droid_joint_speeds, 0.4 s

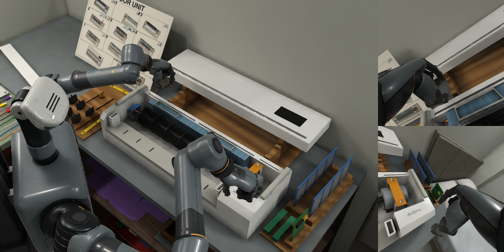R joints 70 71 -55 129 61 -100 98, 548 -173 210, 1 4 -100, 88 -48 -1, 38, tips 16 9 123, 27 83 125, 6 44 74, -13 40 66. L joints -6 72 18 133 48 -88 63, 496 420 188, 13 -3 -99, -85 -52 -10, 20, tips 17 -21 123, 26 -72 125, 6 -44 75, -13 -40 67. Torso joints 554. Base. Camera 173 -793 1165, 24 68 -69, 94 -33 0

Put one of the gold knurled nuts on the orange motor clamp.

[0.00, 0.00, 0.00, 0.00, 0.00, 0.00, 0.00, 0.60, 0.000, 0.000, 0.000, 0.000, 0.000, 0.000, 0.000, 0.000, 0.000, 0.000, 0.000, 0.000, -0.39, -0.26, 0.47, -0.12, -0.21, -0.26, 0.00, 0.79, 0.000, 0.000, 0.000, 0.000, 0.000, 0.000, 0.000, 0.000, 0.000, 0.000, 0.000, 0.000, 0.000, 0.000, 0.000, 0.000]
